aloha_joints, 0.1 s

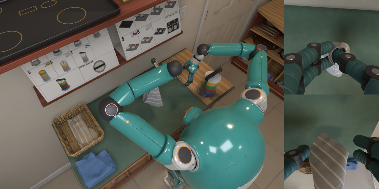R joints 77 77 -61 115 115 -61 -129, 413 -137 214, 1 57 -82, -100 1 0, 60, tips 0 -39 146, 12 37 146, -12 38 147. L joints 123 59 -70 123 -90 94 4, 415 82 396, 58 2 -82, 5 -100 0, 0, tips 0 8 146, 12 -5 148, -12 -4 146. Torso joints 479. Base. Camera -76 447 1148, 48 -29 -83, -55 -83 -3
[2.138, 1.027, -1.218, 2.147, -1.570, 1.644, 0.076, 0.00, 0.000, 0.008, 0.146, 0.012, -0.005, 0.148, -0.012, -0.004, 0.146, 1.342, 1.341, -1.066, 2.011, 2.004, -1.069, -2.255, 0.47, 0.000, -0.039, 0.146, 0.012, 0.037, 0.146, -0.012, 0.038, 0.147, 0.479, 0.000, 0.000, 0.000]

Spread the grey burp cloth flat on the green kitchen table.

[2.135, 0.989, -1.210, 2.158, -1.576, 1.624, 0.080, 0.00, 0.000, -0.024, 0.125, 0.012, 0.021, 0.132, -0.012, 0.019, 0.133, 1.342, 1.341, -1.066, 2.011, 2.004, -1.069, -2.255, 0.48, 0.000, -0.039, 0.146, 0.012, 0.037, 0.146, -0.012, 0.038, 0.147, 0.479, 0.000, 0.000, 0.000]
